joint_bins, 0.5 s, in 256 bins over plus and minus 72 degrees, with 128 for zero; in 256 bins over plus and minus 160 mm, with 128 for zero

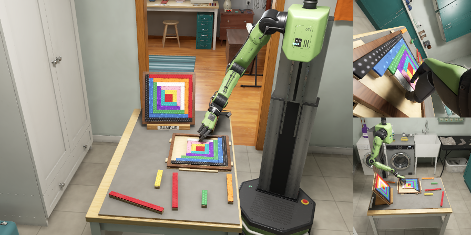R joints -17 29 94 -25 -2, 440 -375 44, 31 -42 -85, 94 28 20, 17, tips 14 24 125, 15 68 126, 7 44 65, -10 42 58. Torso joints 876. Base. Camera 1813 137 946, -80 -38 -47, -43 90 0

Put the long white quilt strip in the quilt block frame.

126 130 133 126 130 48 128 128 128 128 128 128 127 128 134 128 128 132 128 128 128 128
